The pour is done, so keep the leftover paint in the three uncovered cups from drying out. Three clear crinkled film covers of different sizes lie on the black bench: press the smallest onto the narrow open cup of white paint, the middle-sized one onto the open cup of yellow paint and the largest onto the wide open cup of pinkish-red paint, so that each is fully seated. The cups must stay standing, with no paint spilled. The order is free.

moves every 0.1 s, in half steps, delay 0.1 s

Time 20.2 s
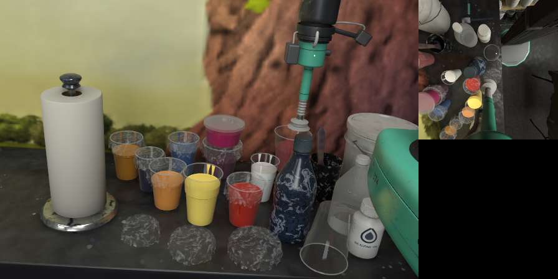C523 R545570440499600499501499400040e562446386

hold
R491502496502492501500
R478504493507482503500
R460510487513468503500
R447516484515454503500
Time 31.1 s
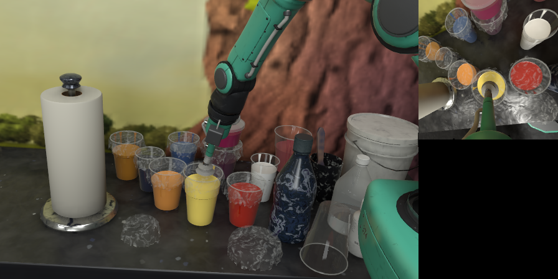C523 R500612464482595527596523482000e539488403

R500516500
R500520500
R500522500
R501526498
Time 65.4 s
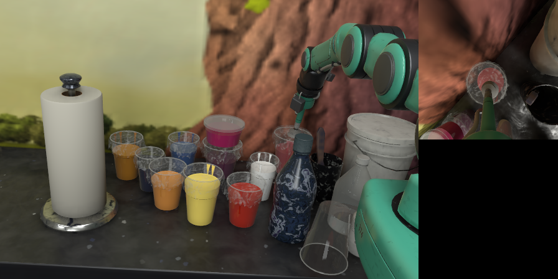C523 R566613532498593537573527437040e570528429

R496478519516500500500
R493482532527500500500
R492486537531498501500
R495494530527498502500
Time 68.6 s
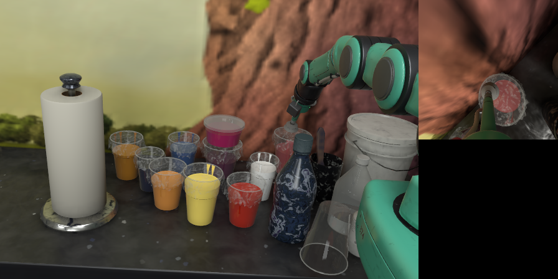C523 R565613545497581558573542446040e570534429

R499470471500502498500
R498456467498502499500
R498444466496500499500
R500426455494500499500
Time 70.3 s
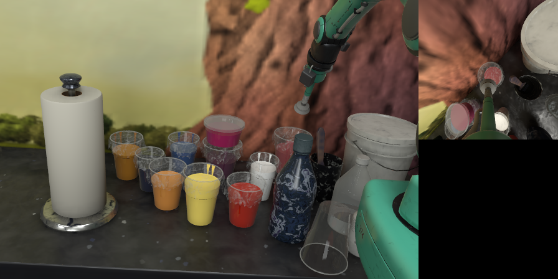C523 R566588521498587550573535442040e570493416

R500494490
hold
hold
hold
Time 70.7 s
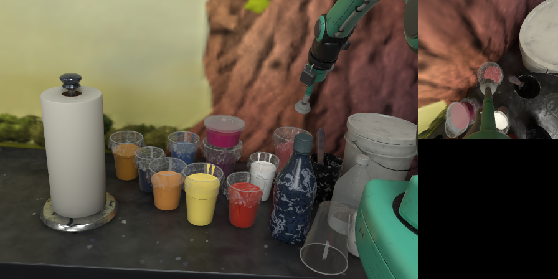C523 R566587520498587550573535442040e570492415

hold
hold
hold
hold
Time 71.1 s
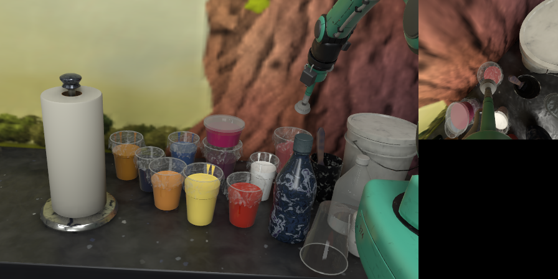C523 R566587520498587550573535441040e570492415

hold
hold
hold
hold
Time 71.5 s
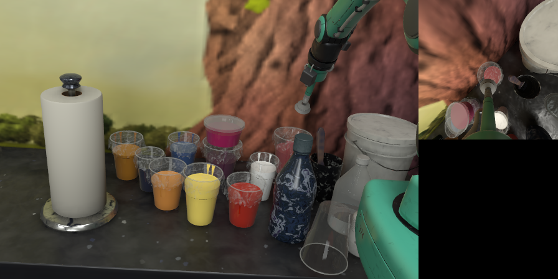C523 R566587520498587550573535441040e570492415

done
